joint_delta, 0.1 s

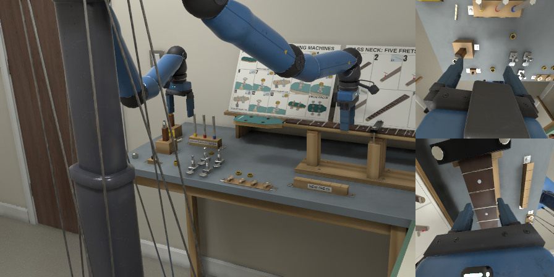R joints 8 49 39 0 -88 -108, 691 -301 184, 0 0 -100, -98 -18 0, 55. L joints 14 19 90 0 -109 -14, 531 328 178, 0 0 -100, 0 -100 0, 94. Torso joints 838. Base. Camera -866 -1021 734, 71 62 -33, 64 -77 -6

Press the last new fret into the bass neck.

R500516453500530500489 L499503495499502501500 B500500500
